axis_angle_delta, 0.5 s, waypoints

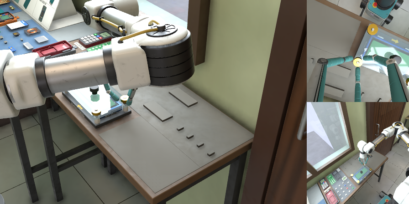R 490 -17 58, 0 0 -100, 3 100 0, 34, tips 0 -23 200, 20 12 200, -21 11 200. Base. Camera 42 -926 782, 42 69 -59, 86 -51 1

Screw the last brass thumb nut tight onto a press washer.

position: -0.1 0.0 0.0; rotation: 0.00 0.00 1.00 79.3; gripper: 3.4; thumb: 0.0 0.0 0.0; index: 0.0 0.0 0.0; middle: 0.0 0.0 0.0
base: 0.0 0.0 0.0
